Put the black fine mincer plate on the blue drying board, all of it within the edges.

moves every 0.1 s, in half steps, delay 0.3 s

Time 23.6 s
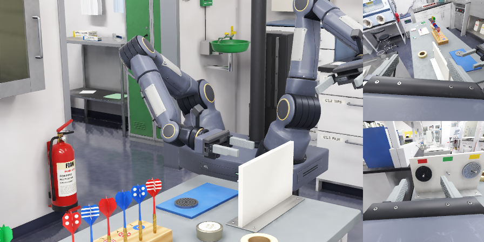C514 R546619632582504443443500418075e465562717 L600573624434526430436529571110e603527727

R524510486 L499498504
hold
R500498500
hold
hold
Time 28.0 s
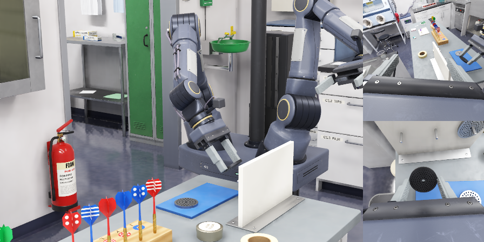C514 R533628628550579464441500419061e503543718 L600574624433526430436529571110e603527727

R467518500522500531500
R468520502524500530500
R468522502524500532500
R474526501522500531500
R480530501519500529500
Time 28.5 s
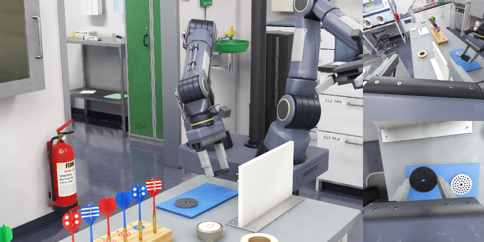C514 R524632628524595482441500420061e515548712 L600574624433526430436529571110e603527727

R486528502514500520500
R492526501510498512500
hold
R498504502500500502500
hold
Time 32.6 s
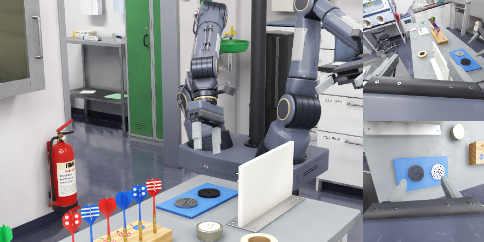C514 R518618631502588452441463429076e525535731 L600573624433526430436529572110e603527727

hold
hold
hold
hold
hold
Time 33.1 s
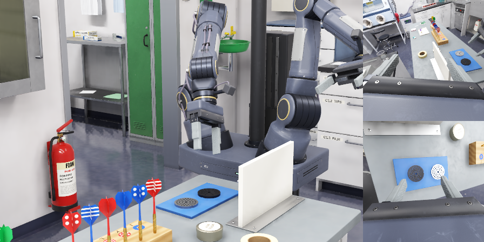C514 R518618631502588452440463429076e525535731 L600573624433526430436529572110e603527727

hold
hold
hold
hold
hold
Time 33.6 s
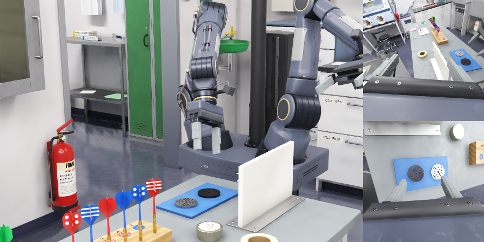C514 R518618631502588452440463429076e525535731 L600573624433526430436529572110e603527727

done
